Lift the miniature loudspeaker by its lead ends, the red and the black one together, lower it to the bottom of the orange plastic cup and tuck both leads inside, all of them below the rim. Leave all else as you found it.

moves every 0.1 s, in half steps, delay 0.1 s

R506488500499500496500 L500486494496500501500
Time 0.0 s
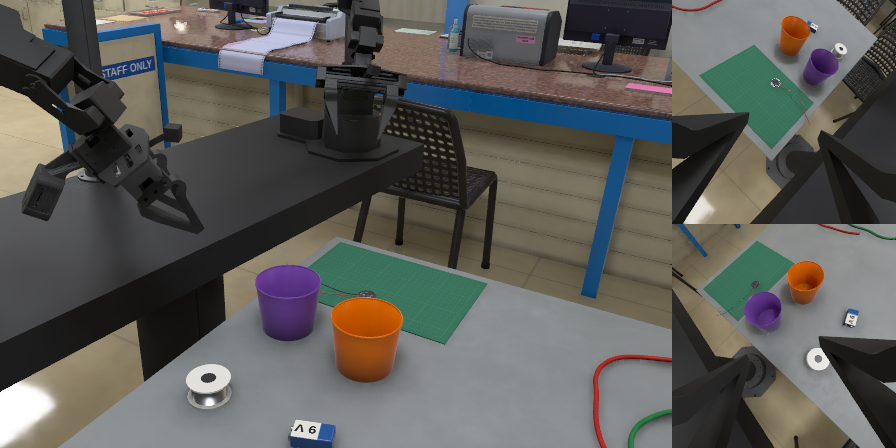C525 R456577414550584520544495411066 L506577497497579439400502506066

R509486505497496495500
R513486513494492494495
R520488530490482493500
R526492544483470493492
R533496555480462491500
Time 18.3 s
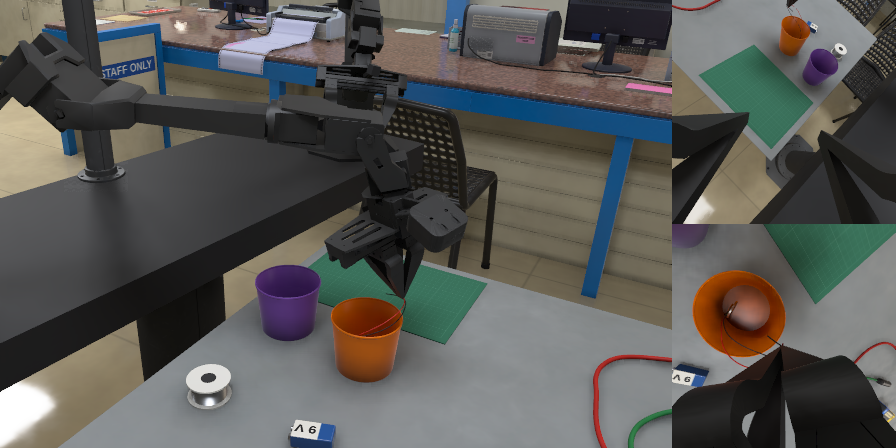C525 R519601411520598501576484563000 L506577497497579439400501506066

R486484537489448496500
R479488531488450498500
R481478525490450497500
R488476519491450495500
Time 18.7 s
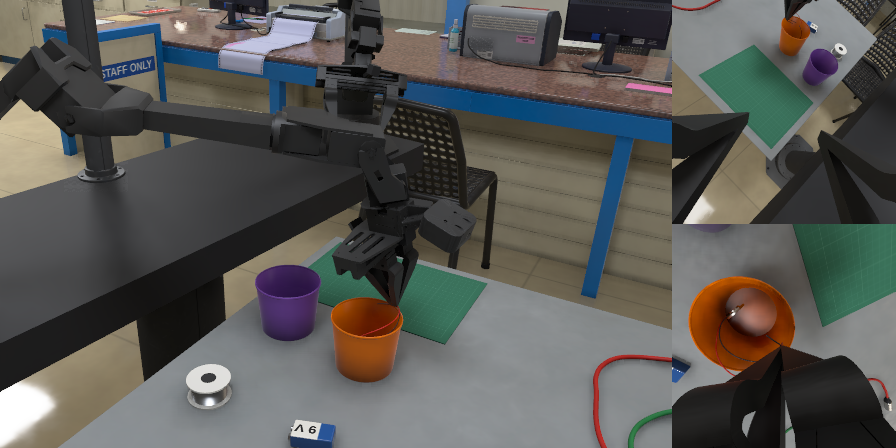C525 R516606416516599500555491583000 L506577497497579439400501506066

R491484514493450496500
R494492513492452498500
R494496511494452498500
R492502506494452500500
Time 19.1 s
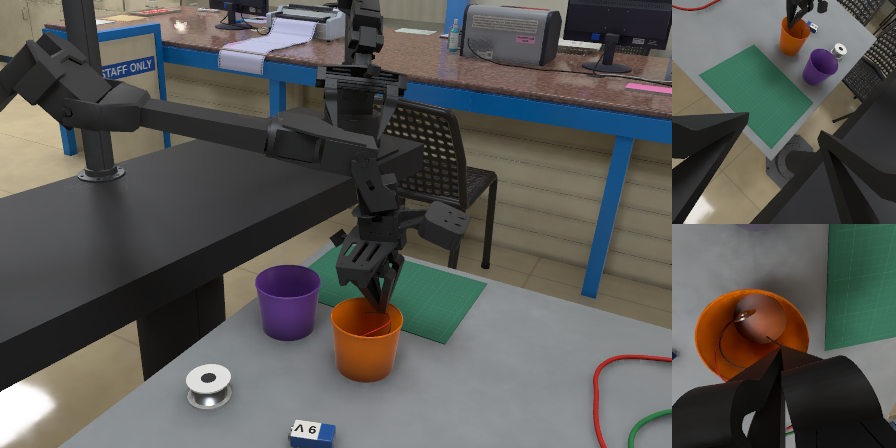C525 R513610417514599500531495595000 L506577497497579439400501506066

R489512501495450503500
R490516493495452503500
R490518486495452503500
R490520480495454503500
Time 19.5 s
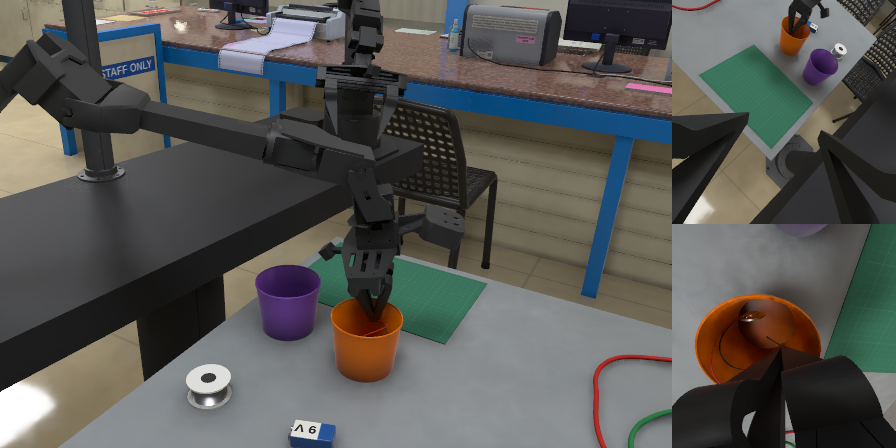C525 R511613417511599500504499600000 L506577497497579439400501506066

R491518476495456503500
R490516478495462503500
R493510483496464501500
R497502489496454501500
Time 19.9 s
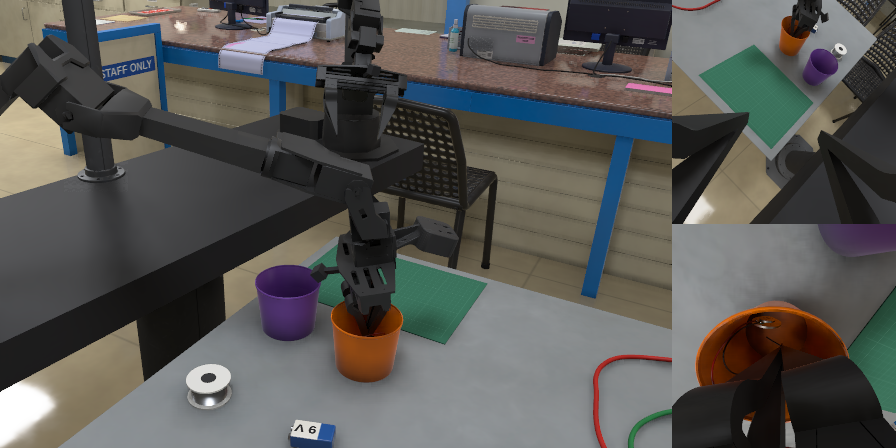C525 R509618415508600500479502598000 L506577497497579439400501506066

R501496492494440498500
R502492492492418498500
R504488493492402498500
R504486493490390497500
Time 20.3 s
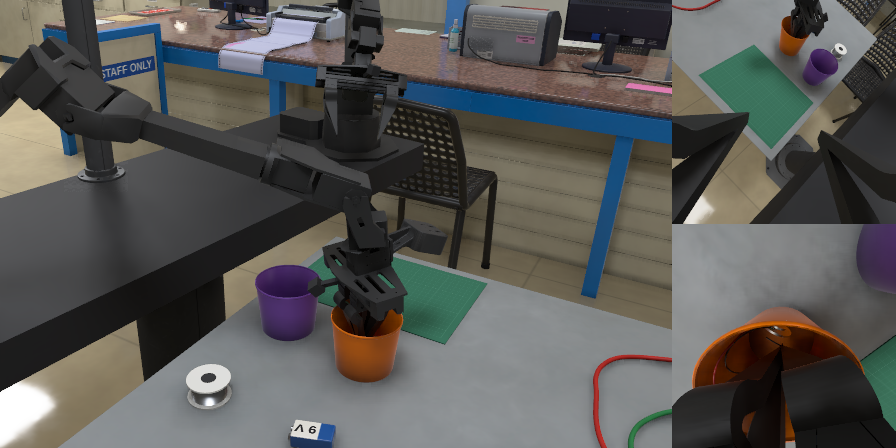C525 R508620414507600500438505579000 L506577497497579439400501506066

R506486494490386497500
R506486494490384497500
R506484494490384497500
R506484494492384498500
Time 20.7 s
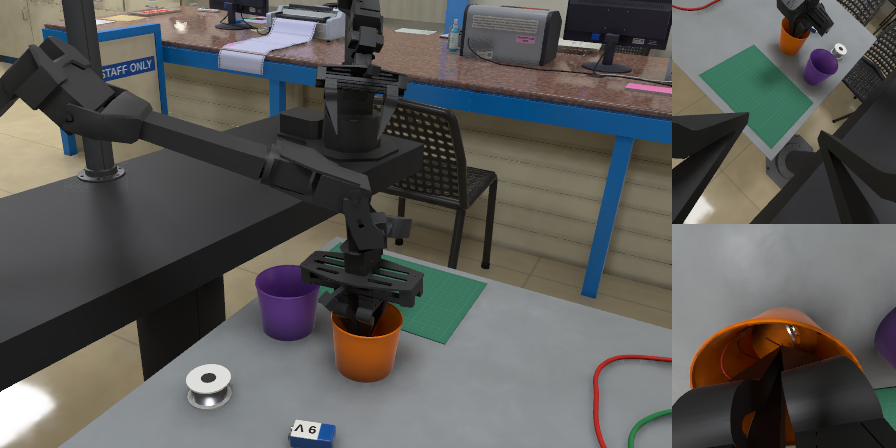C525 R508620414507600499405507531000 L506577497497579439400501506066

R506484496492384498500
R506484496492384498500
R506484494491386495500
R508484494493390496500
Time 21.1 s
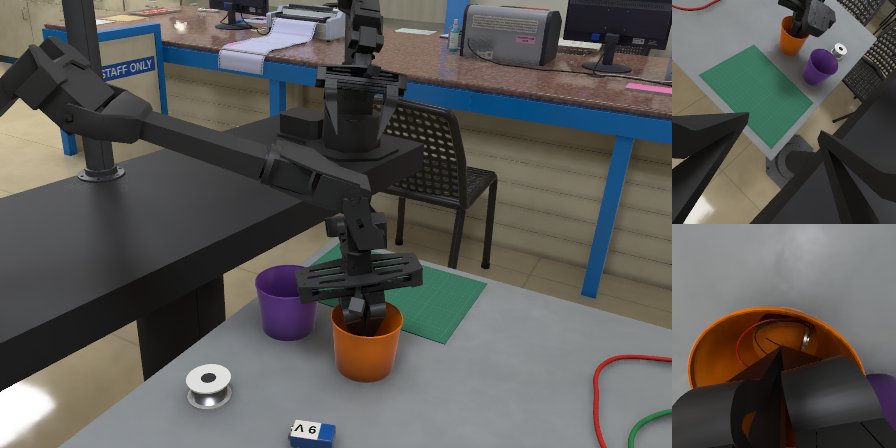C525 R508620414506600500407506465000 L506577497497579439400501506066

R506484494493398496500
R506482494493414496500
R506482494495434496500
R508480494497458497500
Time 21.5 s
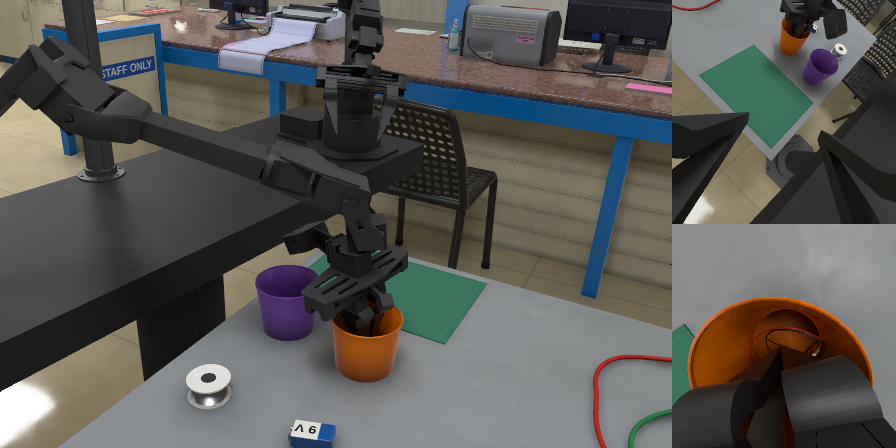C525 R508620414507600500444504417000 L506577497497579439400501506066

hold
R508480494
hold
hold
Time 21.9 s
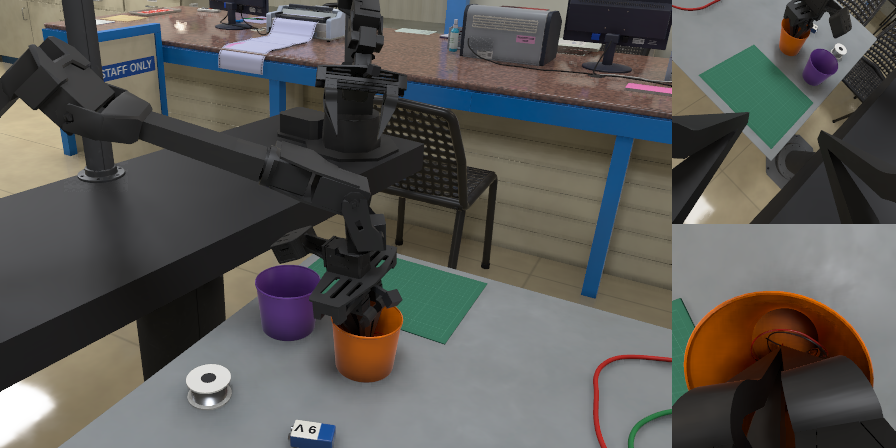C525 R507620414506600500452503413000 L506577497497579439400501506066

hold
hold
hold
hold
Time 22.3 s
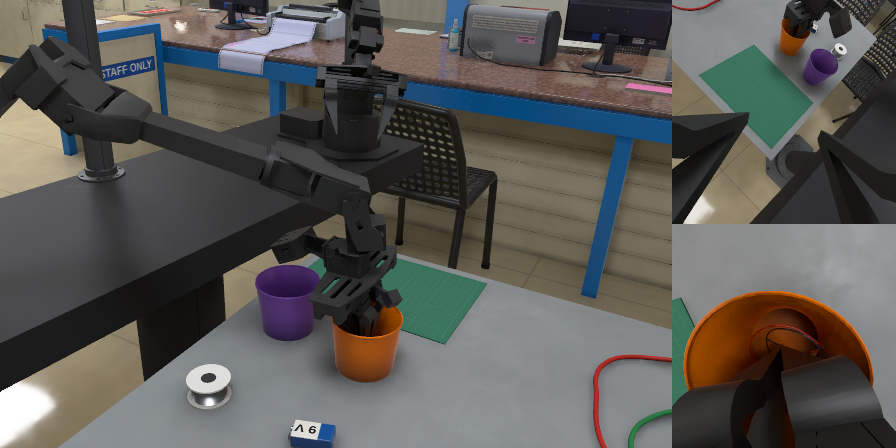C525 R507620414506600500452503413000 L506577497497579439400501506066

hold
hold
hold
hold
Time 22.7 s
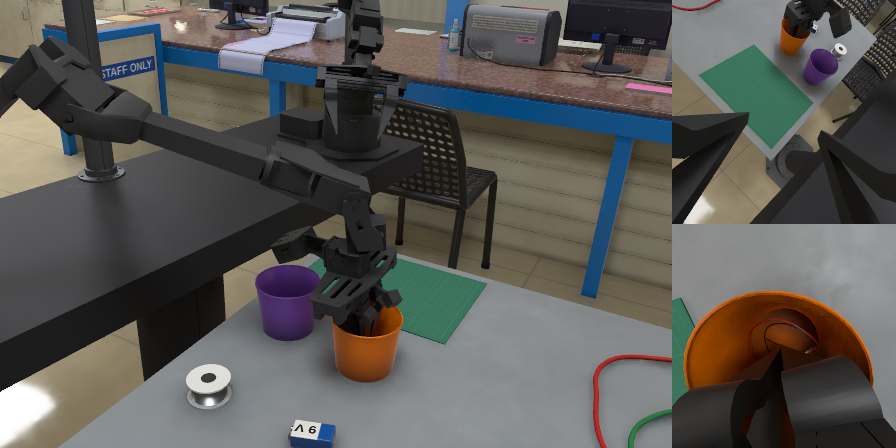C525 R507620414506600500452503413000 L506577497497579439400501506066

hold
hold
hold
hold
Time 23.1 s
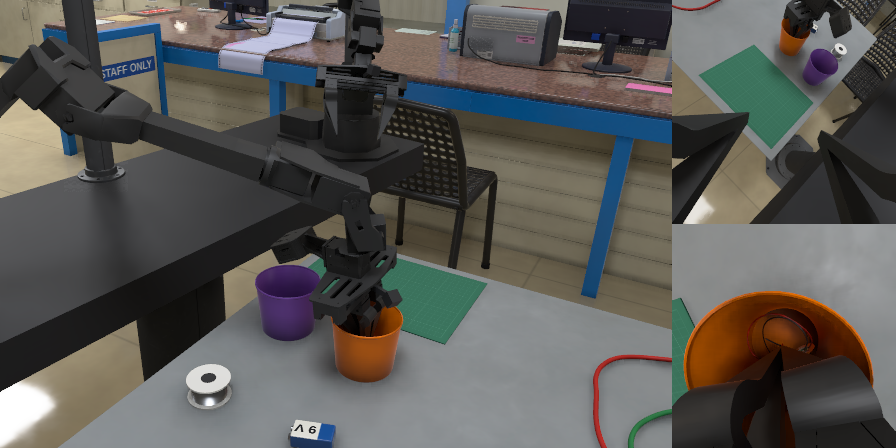C525 R507620414506600500452503413000 L506577497497579439400501506066

hold
hold
hold
hold
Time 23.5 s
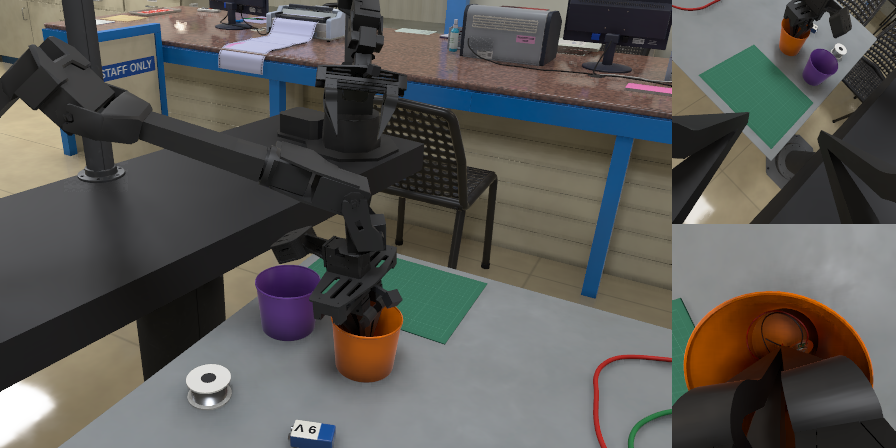C525 R507620414506600500452503413000 L506577497497579439400501506066

hold
hold
hold
R518474495500500494500
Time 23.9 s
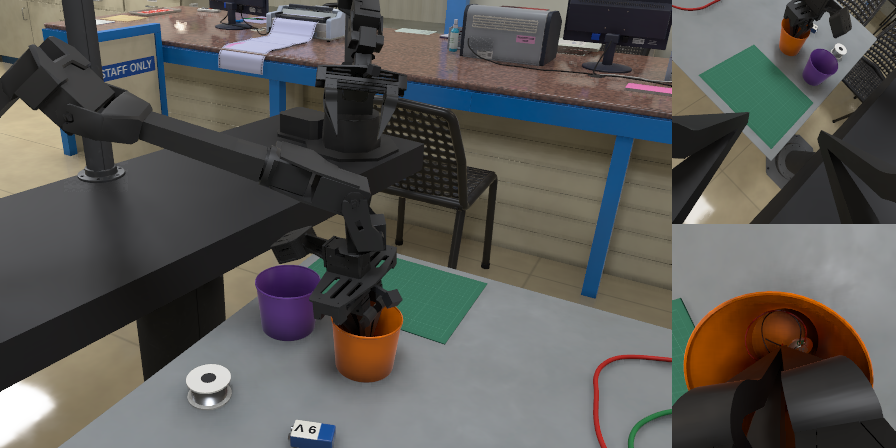C525 R507620414506600500452503413000 L506577497497579439400501506066

R526470498500500494512
R528464497
R527464496
R522464497501500492500
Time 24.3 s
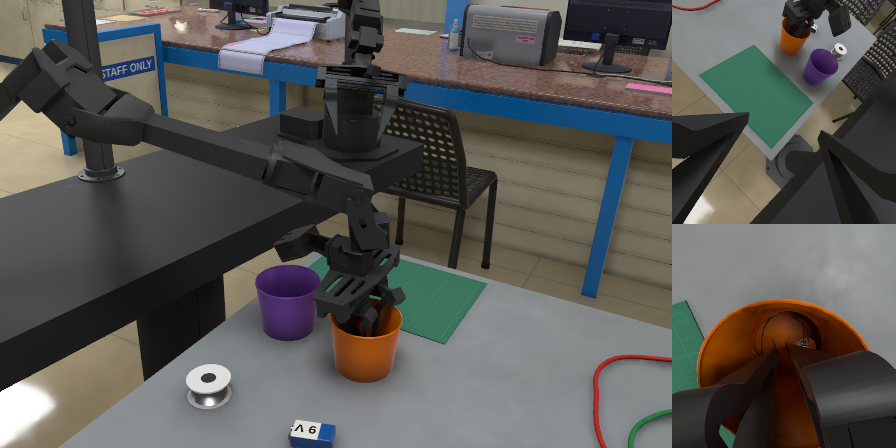C525 R509619414506600500452503413012 L506577497497579439400501506066

R518462495
R516452495
R516434495499500489500
R516412495
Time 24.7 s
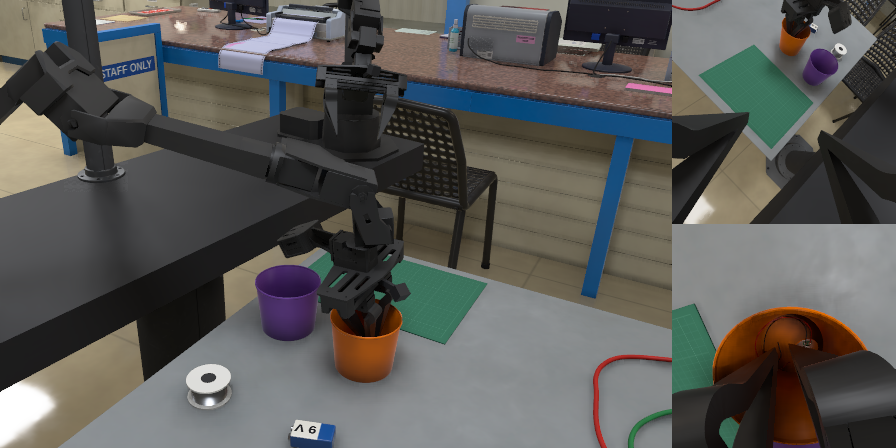C525 R509618414506600500452502413012 L506577497497579439400501506066

R517388493500500485507
R515364492
R511354493500500481512
R505362491500500479500
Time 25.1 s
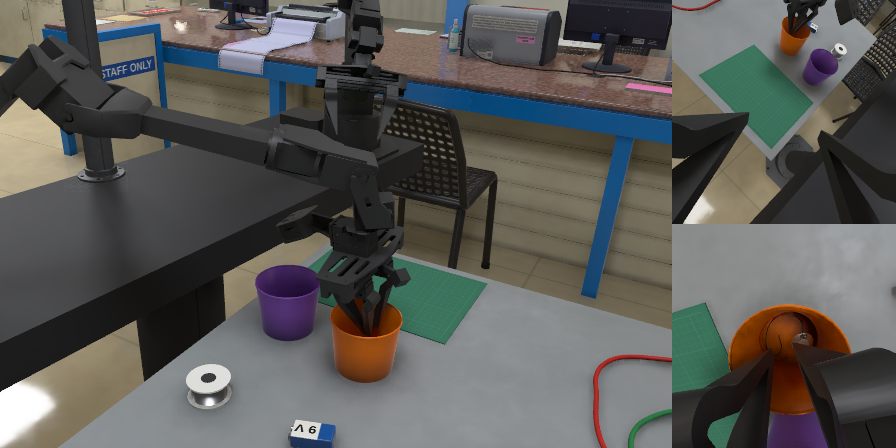C525 R509610414506600499452502412030 L506577497497579439400501506066

R501370492499500477516
R490378491498500472500
R483382493498498468514
R483378494497498465500
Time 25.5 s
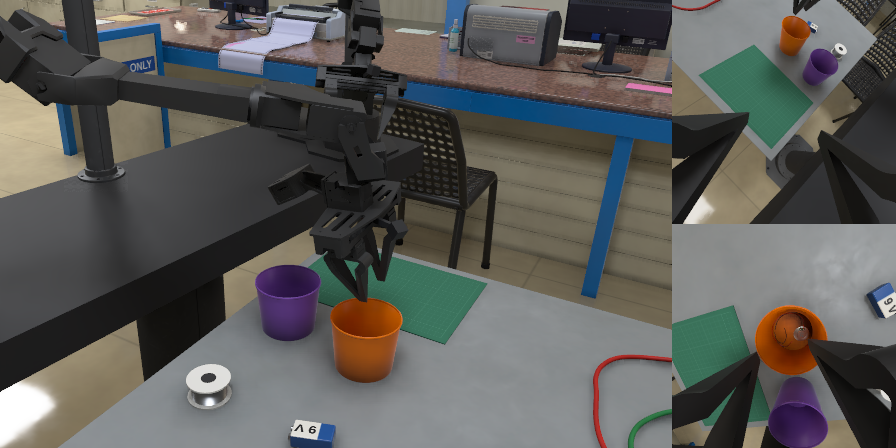C525 R507594414516599499452507412061 L506577497497579439400501506066

R482378496497498465505
R485394500497498470500
R489414503500498475500
R494436504
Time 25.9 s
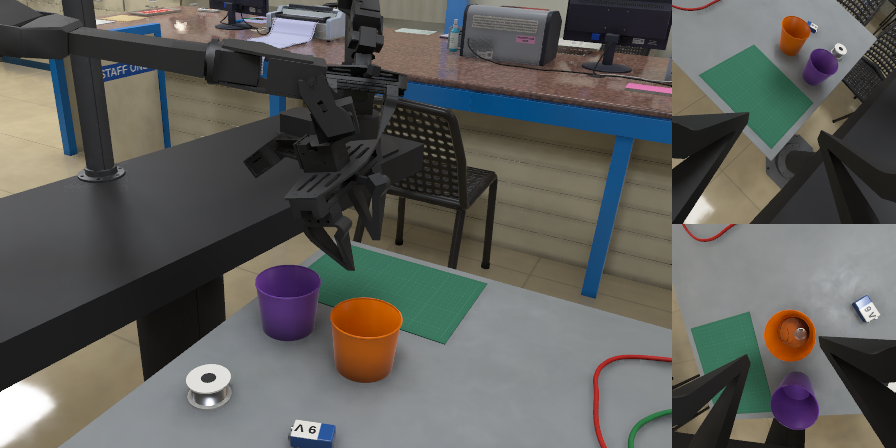C525 R505583413529596498454512412066 L506577497497579439400501506066

R496452505500500487500
hold
hold
hold
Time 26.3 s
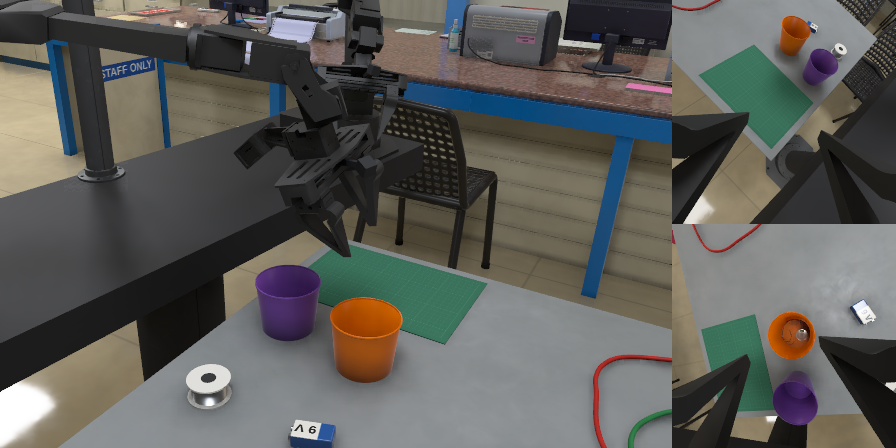C525 R504582412530595498454512412066 L506577497497579439400501506066

R502460507
hold
hold
hold
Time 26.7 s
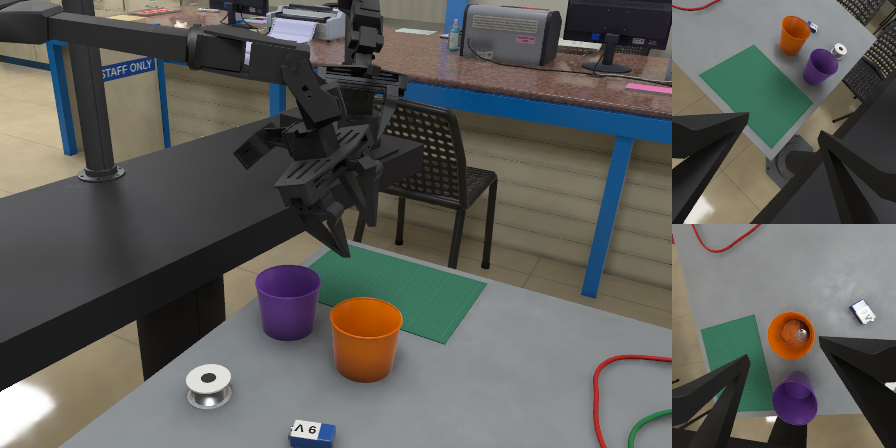C525 R504582413530595498454512412066 L506577497497579439400501506066

hold
hold
hold
hold
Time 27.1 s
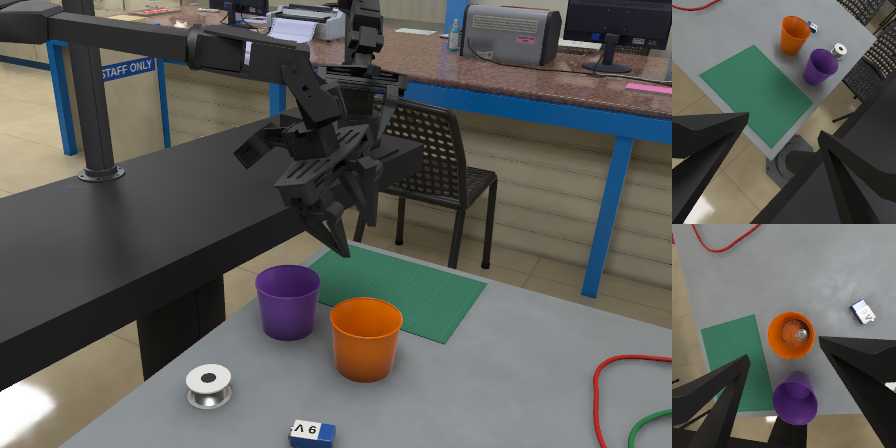C525 R504582413530595498454512412066 L506577497497579439400501506066

hold
hold
hold
hold
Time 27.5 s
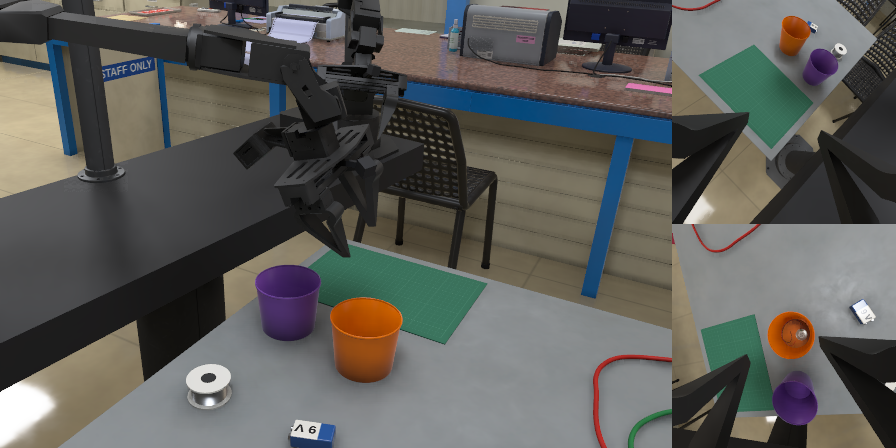C525 R504582413530595498454512412066 L506577497497579439400501506066

hold
hold
hold
hold
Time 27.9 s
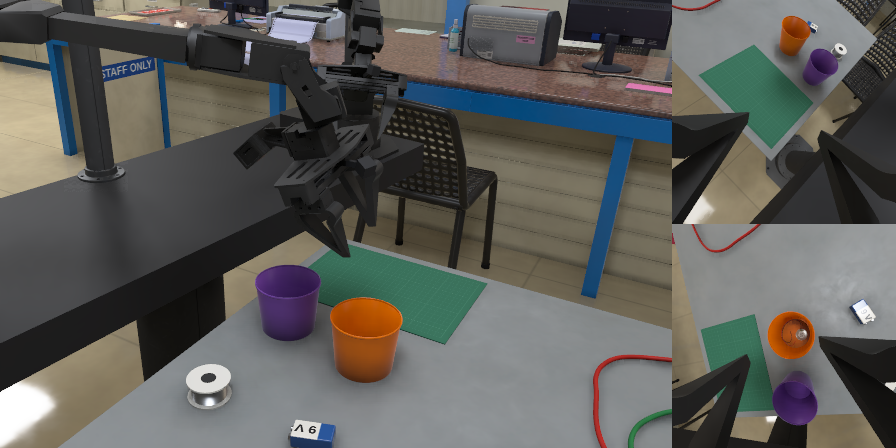C525 R504582413530595498454512412066 L506577497497579439400501506066

hold
hold
hold
hold
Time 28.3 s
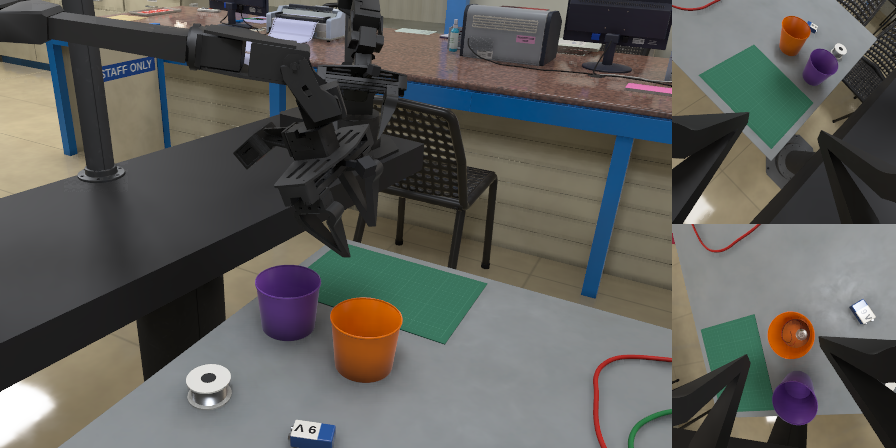C525 R504582413530595498454512412066 L506577497497579439400501506066

done
